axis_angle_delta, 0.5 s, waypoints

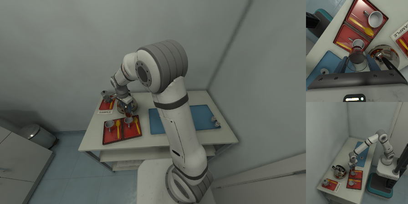R 472 300 1031, 0 -1 -100, 65 76 0, 58. Base. Camera 4 146 1571, 69 -4 -72, -6 -100 0

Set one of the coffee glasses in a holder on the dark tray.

position: -0.2 1.2 -4.6; rotation: 0.95 -0.29 -0.13 0.2; gripper: 5.3
base: 0.0 0.0 0.0
